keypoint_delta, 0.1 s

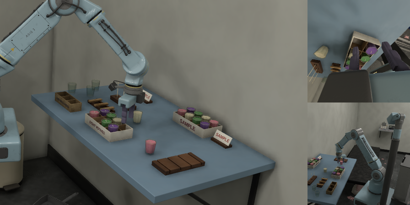R -8 710 1739, 0 100 0, -37 0 -93, 50. Base. Camera 806, 4 35 94, 99 -11 0

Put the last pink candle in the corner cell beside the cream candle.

R539499464508500501495500497 B500500500
